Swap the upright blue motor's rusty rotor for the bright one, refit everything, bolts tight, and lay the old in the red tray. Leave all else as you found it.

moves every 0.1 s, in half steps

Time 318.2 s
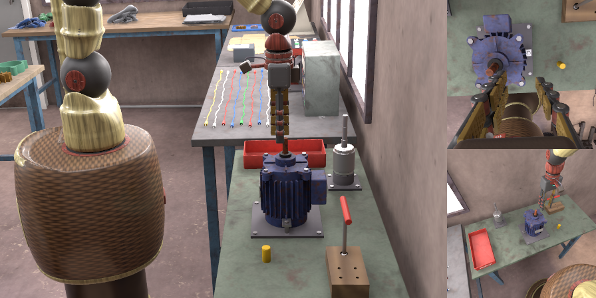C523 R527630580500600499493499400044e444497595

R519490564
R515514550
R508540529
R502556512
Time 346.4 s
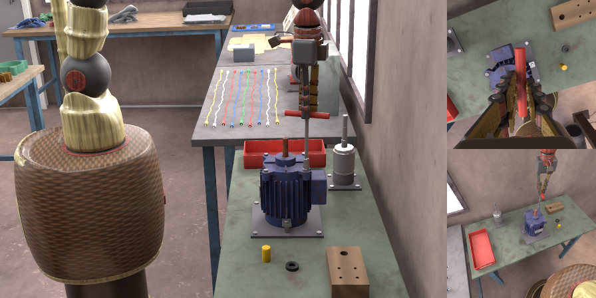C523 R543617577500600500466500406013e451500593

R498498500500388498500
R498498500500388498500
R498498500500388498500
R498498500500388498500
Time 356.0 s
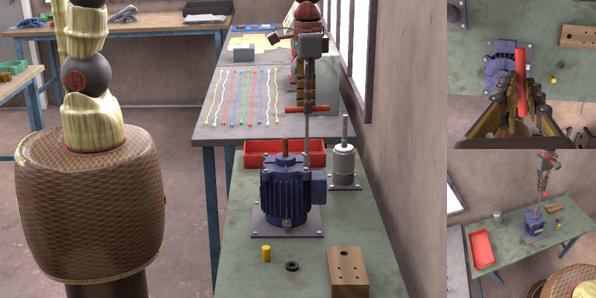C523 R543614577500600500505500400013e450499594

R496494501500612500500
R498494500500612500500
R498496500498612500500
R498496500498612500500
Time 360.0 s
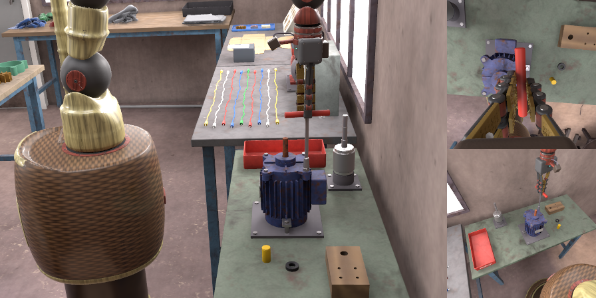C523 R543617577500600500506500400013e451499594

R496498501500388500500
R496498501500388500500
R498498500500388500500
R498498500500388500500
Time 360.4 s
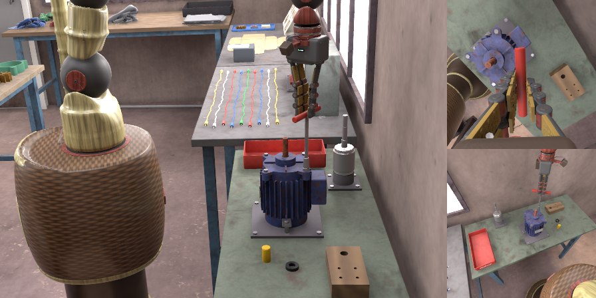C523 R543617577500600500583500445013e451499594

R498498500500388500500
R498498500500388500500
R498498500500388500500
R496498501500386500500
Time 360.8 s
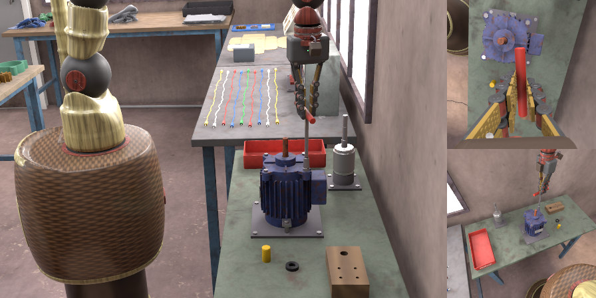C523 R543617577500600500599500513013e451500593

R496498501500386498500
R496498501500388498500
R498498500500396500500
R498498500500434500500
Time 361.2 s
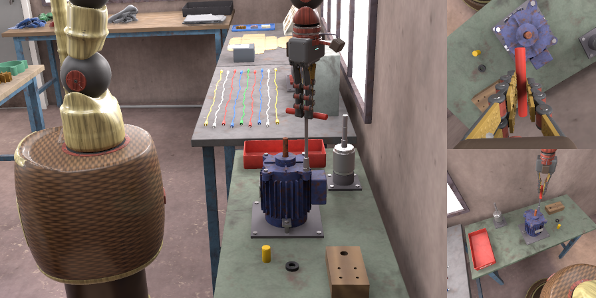C523 R543617577501600500558500581013e451499594

R498498500500474500500
hold
hold
R498482500
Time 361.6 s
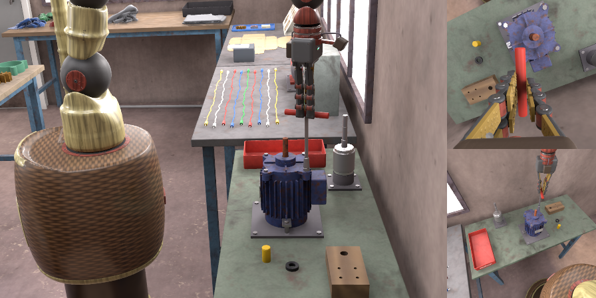C523 R543617577500600500540500592013e451499594

R499470504500504500500
R500472526500516500500
R499490551500530500500
R501498564498538500500
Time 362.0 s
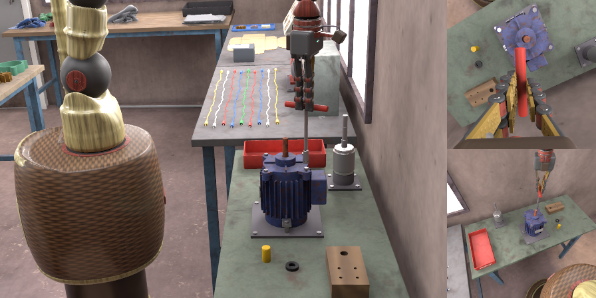C523 R543613581500600500550500586013e449498596

R503500566500540500500
R503498564500540500500
R501500561502538500500
R500498559502536500500
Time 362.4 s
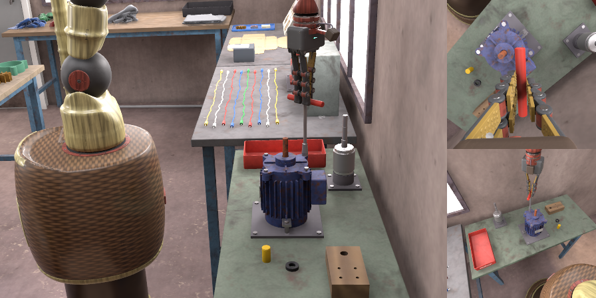C523 R544614594500600499571501571013e450498600

R501498550502540500500
R500498530500564500500
R499498510500590500500
R498496500500604500500
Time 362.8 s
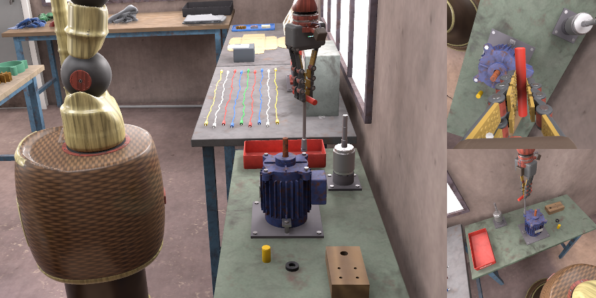C523 R545614603500600500596500529013e450499602

R497496496500608500500
R498496498500608500500
R498496500500608500500
R498496500498606500500
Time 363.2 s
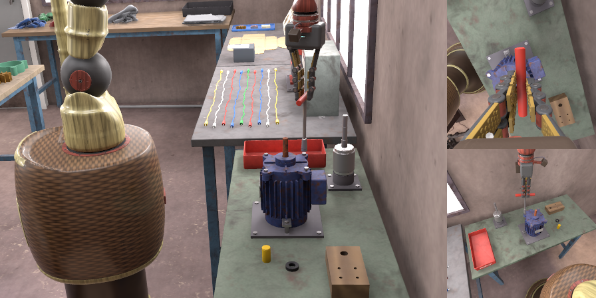C523 R545614602500600500588500452013e450499602

R498496498498606500500
R498496498500608500500
R496496499500608500500
R496496499500608500500
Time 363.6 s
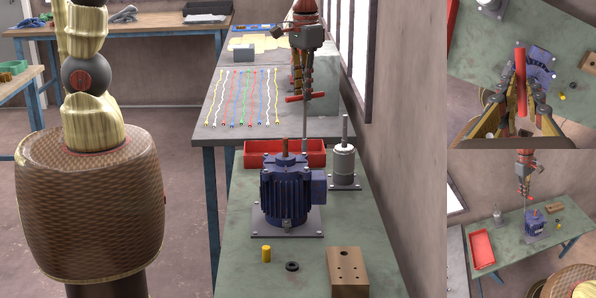C523 R545614602500600500529500404013e450499602

R498496500500606500500
R498496500500608500500
R498496500500608500500
R498496498500608498500
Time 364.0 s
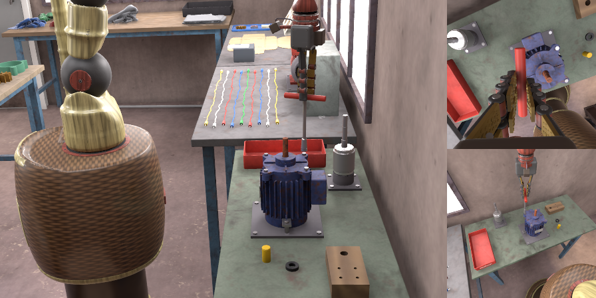C523 R545614602500600500452500412013e450499602

R498496498500606498500
R496496499500606500500
R498496500500608500500
R498496500500608500500
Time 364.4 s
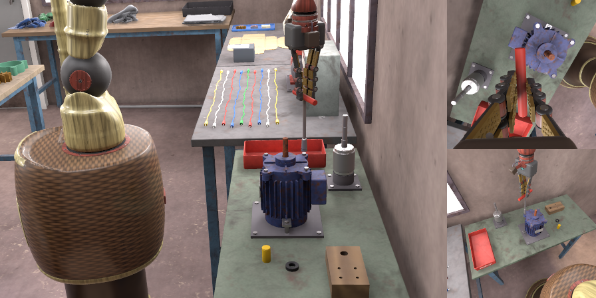C523 R545614602500600500404500471013e450499602

R498496500500608500500
R498496498500608500500
R498496498500600500500
R498496498500564500500
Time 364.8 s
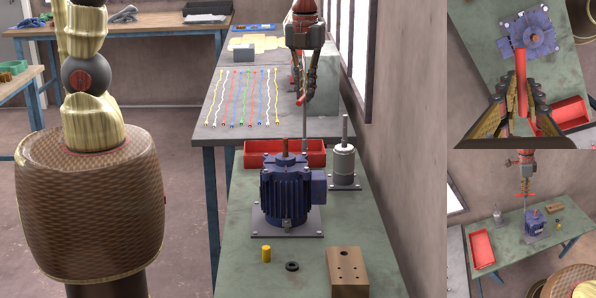C523 R545614602500600500411500546013e450499602

R498496500
R498496500500504500500
hold
hold
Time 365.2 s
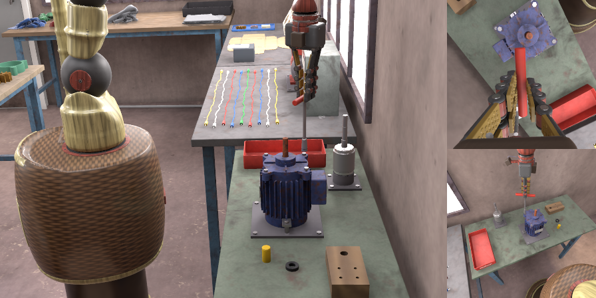C523 R545614602500600500417500556013e450499602

R496500499
R496506499
R496512499
R498514500
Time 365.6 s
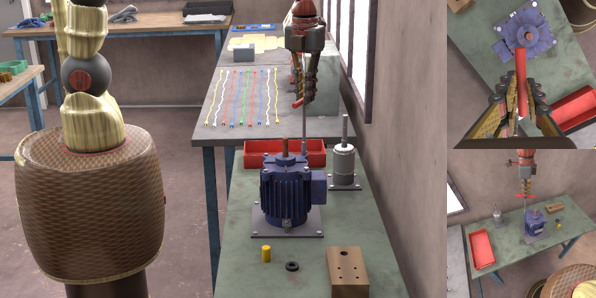C523 R544616602500600500417500555013e450499602

R498508500
hold
hold
R498498498500458500500
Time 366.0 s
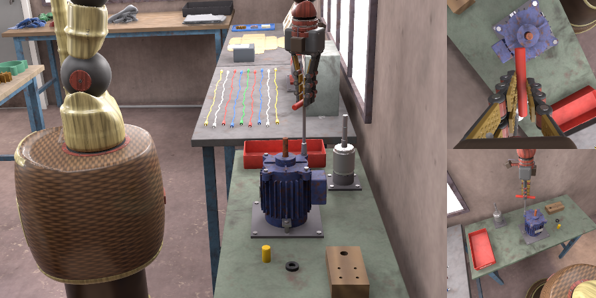C523 R544617602500600500417500555013e451499602

R498498498500414500500
R498498500500394500500
R498498500500394500500
R498498500500394500500
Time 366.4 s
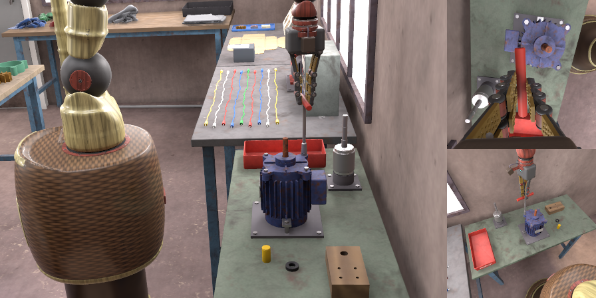C523 R544617603500600500401500490013e451500603

R498498498502394500500
R498498498502394500500
R498498498500394500500
R498498500500392500500
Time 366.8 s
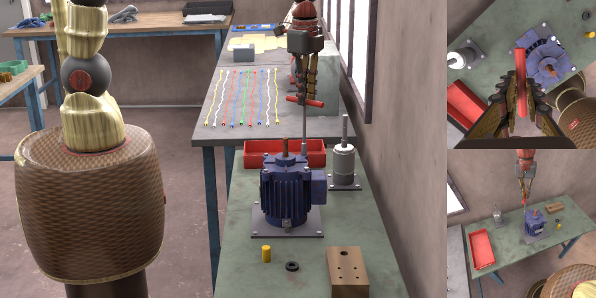C523 R544617602500600500444500417013e451500602

R498498500500392500500
R498498500500394500500
R498498498502394500500
R498498498502394500500
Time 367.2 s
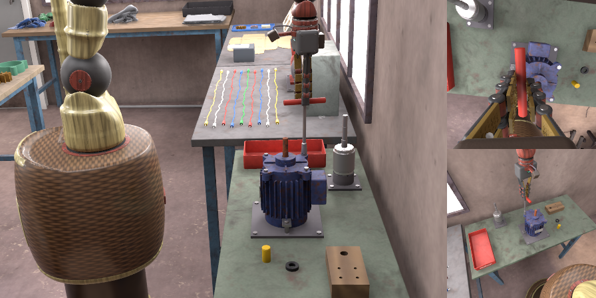C523 R544617602500600500509500400013e451500602

R498498498500394500500
R498498500500392500500
R498498500500392500500
R498498500500394500500
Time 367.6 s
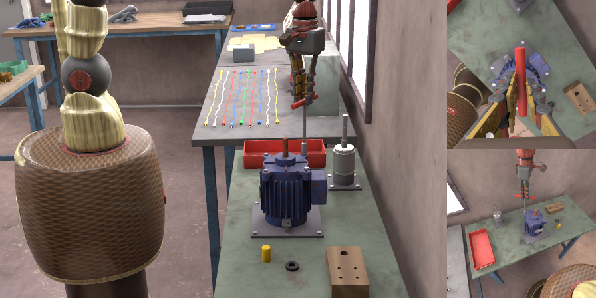C523 R544617602500600500582500443013e451500602

R498498498500394500500
R498498498500394500500
R498498498502394500500
R498498500500392500500
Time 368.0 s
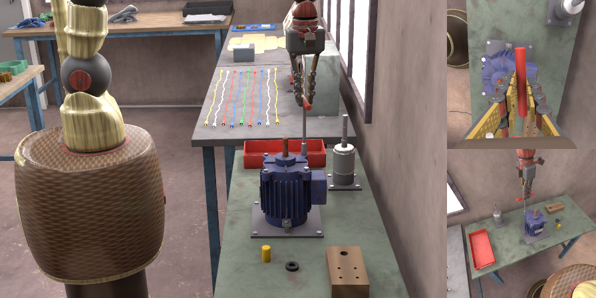C523 R545617602500600500599500517013e451500602

R498498500500392500500
R498498500500394500500
R498498498502394500500
R498498498502394500500
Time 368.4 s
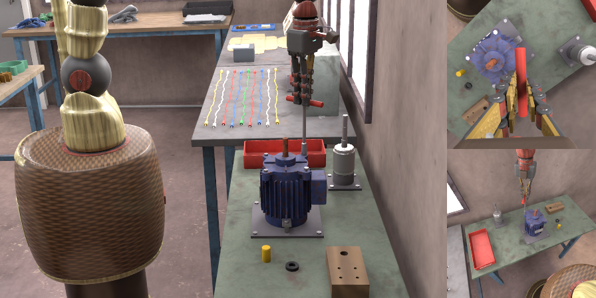C523 R545617602500600500565500576013e451500602

R496496499502400500500
R496486501500436498500
R498474500500484498500
R498474500500542500500
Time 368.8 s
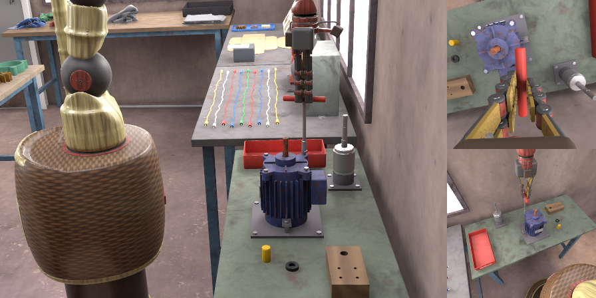C523 R544615602500600500525500597014e450499603

R498486498500586500500
R498496498500608500500
R500496500500612500500
R498496500500612500500
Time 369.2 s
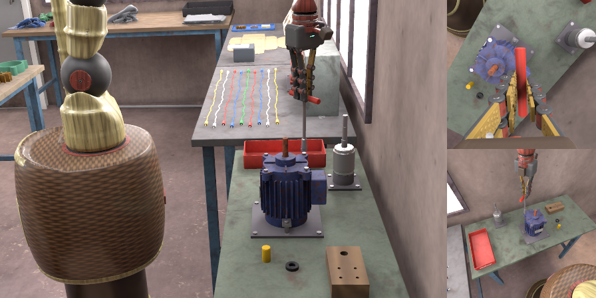C523 R545614602500600500588500548013e450499602

R498496498500612500500
R498496498500612500500
R498496498500612500500
R498496500498612500500
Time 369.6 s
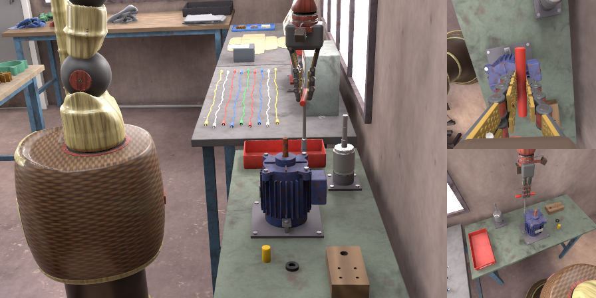C523 R544614602500600500595500469013e450499602

R498496500498612500500
R498496500500612500500
R498496498500612500500
R498496498500612500500
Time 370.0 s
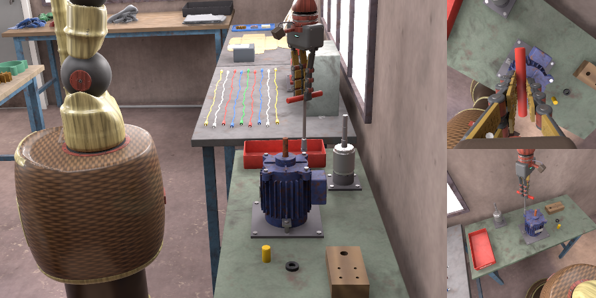C523 R544614602500600500551500414013e450499602

R498496500500612500500
R498496500500612500500
R498496498500612500500
R498496498500614500500
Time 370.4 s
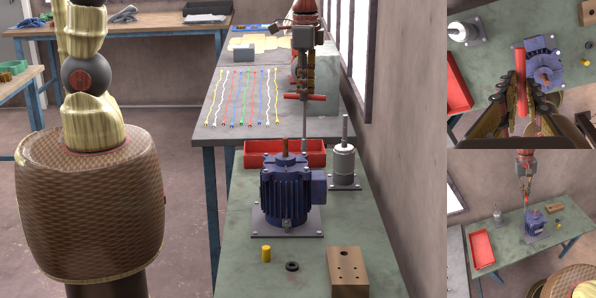C523 R545614602500600500463500407013e450499602

R498496498500614498500
R498496500500612498500
R496496501500612500500
R496496501500612500500
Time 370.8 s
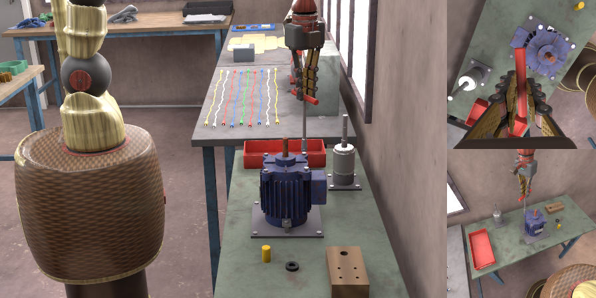C523 R544614602500600500411500455013e450499602

R498496498500612500500
R498496498500612500500
R498496498500612500500
R498496500500612500500
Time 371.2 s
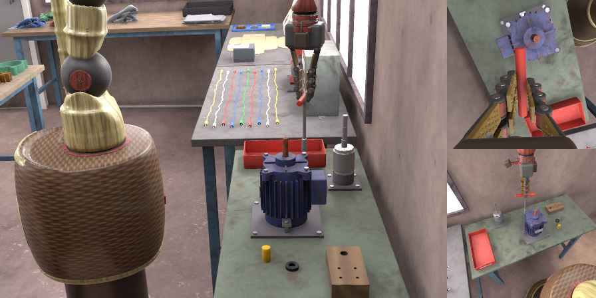C523 R544614602500600500406500535013e450499602

R498496500500606500500
R498496500500568500500
hold
hold
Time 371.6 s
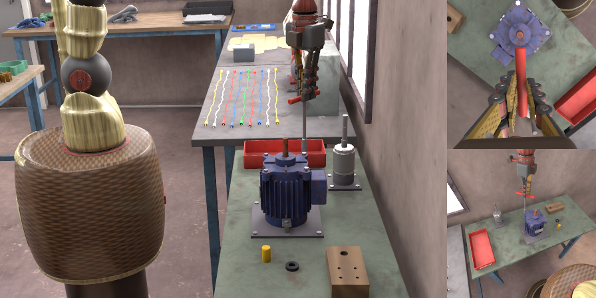C523 R545614602500600500435500576013e450499602

R498496498500500500500
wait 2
R496500499
R496506499
R496512499
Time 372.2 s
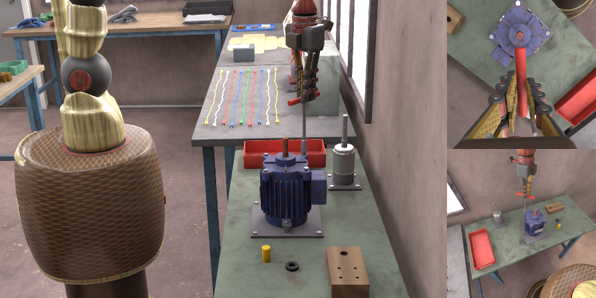C523 R544615602500600500435500576013e450499602

R498514498
R498508498
R498500500
hold
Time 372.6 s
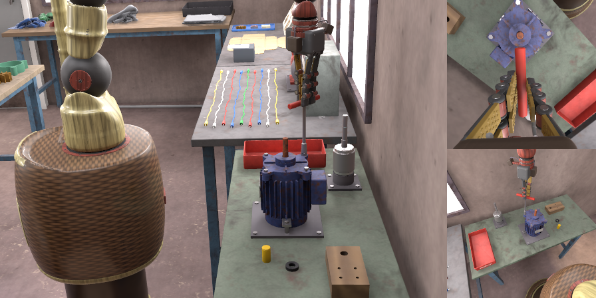C523 R544617602500600500435500576013e451500602

hold
R498498500500454500500
R498498500500410500500
R498498500500390500500
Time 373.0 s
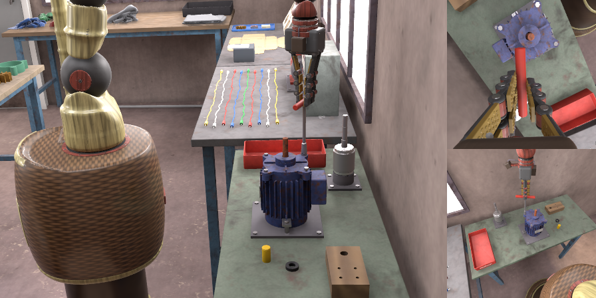C523 R544617602500600500410500543013e451500602

R498498498500388500500
R498498498502388500500
R498498498502388500500
R498498500500388500500
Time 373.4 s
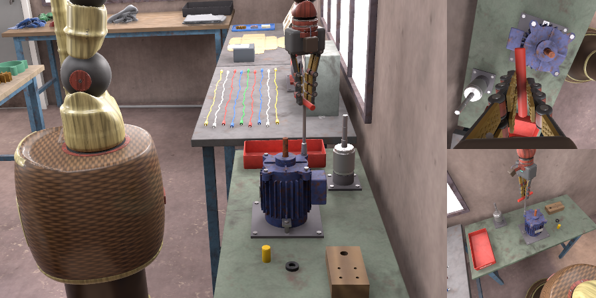C523 R544617602500600500407500463013e451500602

R498498500500388500500
R498498498500386500500
R498498498502386500500
R498498498502388500500
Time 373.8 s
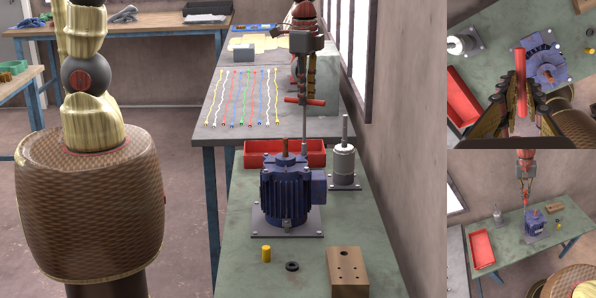C523 R544617602500600500464500407013e451500602

R498498500500388500500
R498498500500388500500
R498498500500388500500
R498498498500388500500
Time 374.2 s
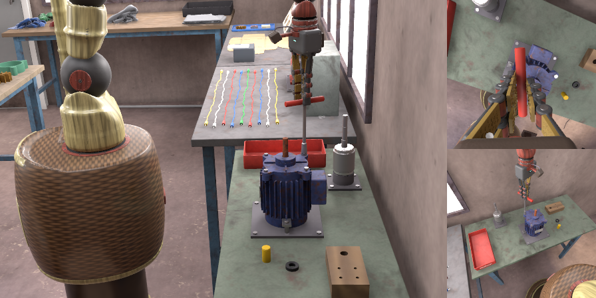C523 R544617602500600500544500410013e451500602

R498498498500388500500
R498498498500388500500
R498498498500388500500
R498498500500386500500
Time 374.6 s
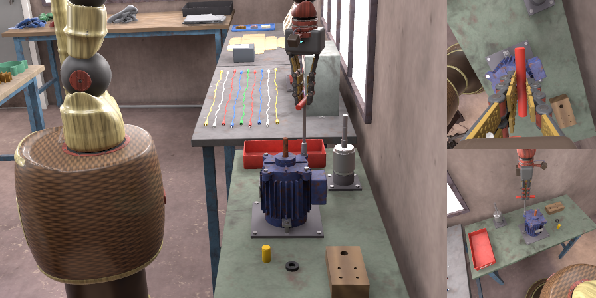C523 R544617602500600500592500461013e451500602

R498498500500386500500
R498498500500388500500
R498498498500388500500
R498498498500388500500
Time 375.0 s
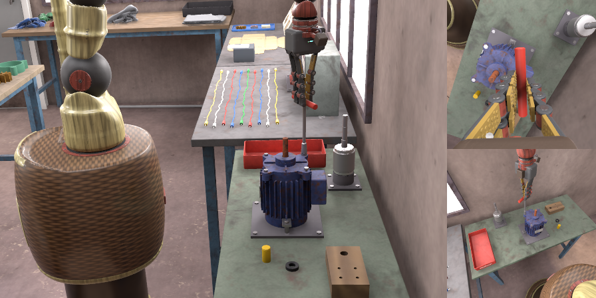C523 R544617602500600500591500541013e451500602

R498498498500388500500
R498498500500388500500
R498496500500394500500
R498484500500432500500
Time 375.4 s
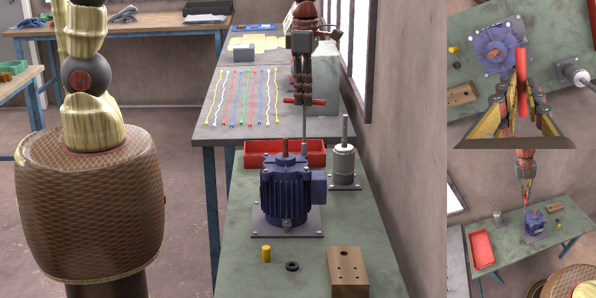C523 R545617602500600500527500596013e451500602

R498472498500482498500
R498474498500542498500
R496486499500588500500
R498498500500608500500
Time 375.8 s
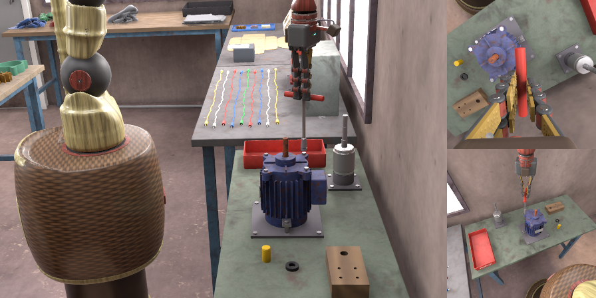C523 R544614602500600500553500585013e449499602

R500498500500612500500
R498498500500612500500
R498496498500612500500
R496496499500612500500
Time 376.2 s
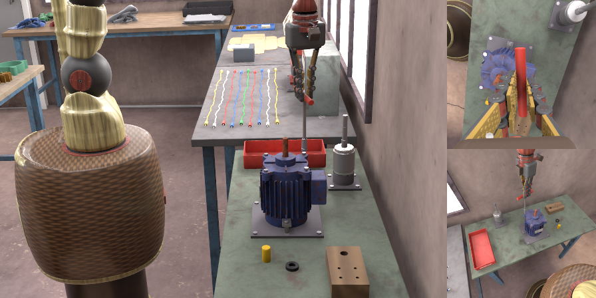C523 R545614602500600500598500520013e450499602

R498496498500612500500
R498496500500612500500
R498496500500612500500
R498496498500612500500
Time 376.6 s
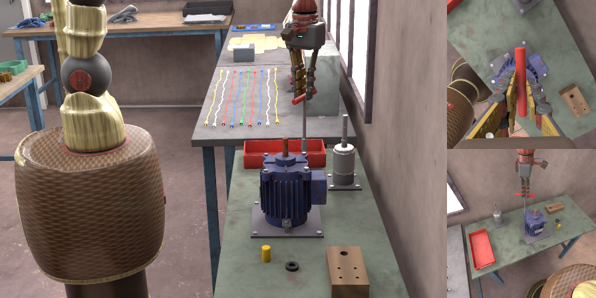C523 R544614602500600500575500434013e449499602

R498496498500612500500
R498496498500612500500
R498496500500612500500
R498496500500612500500
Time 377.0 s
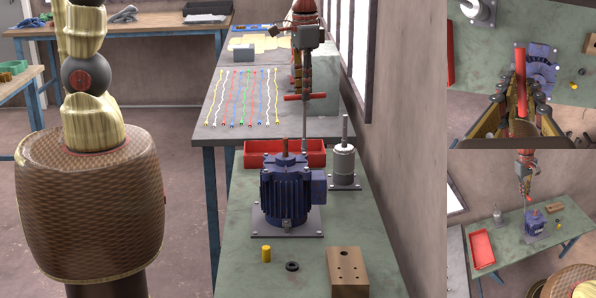C523 R544614602500600500513500401013e449499602

R498496500500612500500
R498496498500612500500
R498496498500612500500
R498496498500614500500
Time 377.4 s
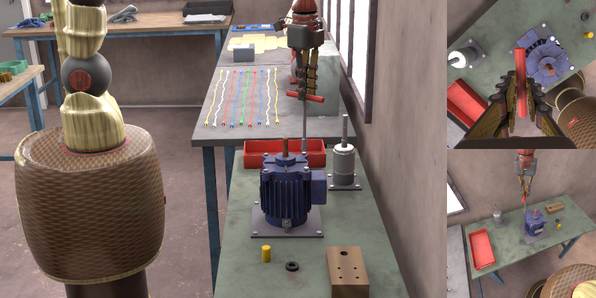C523 R545614602500600500429500430013e449499602

R496496501500614500500
R496496501500612500500
R498496500500612500500
R498496498500612500500
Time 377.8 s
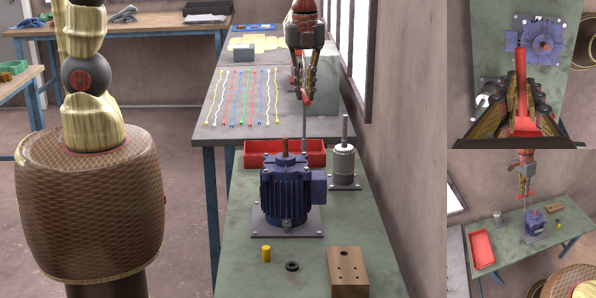C523 R544614602500600500400500495013e449499602

R498496498500612500500
R498496498500612500500
R498496500500604500500
R498496500498566500500
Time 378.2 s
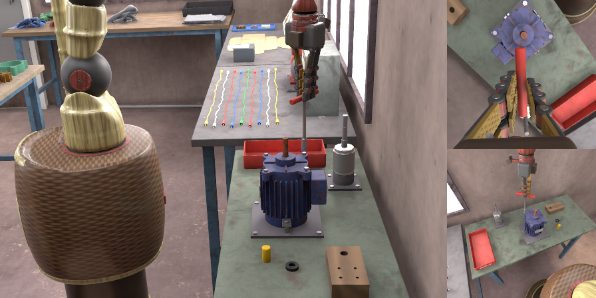C523 R544614602500600500431500572013e449499602

R498496500498526500500
hold
hold
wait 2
R497496496
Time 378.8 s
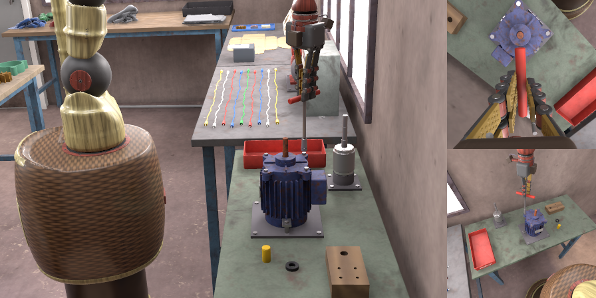C523 R545614602500600499435500576013e450499603

hold
hold
R496498499
hold
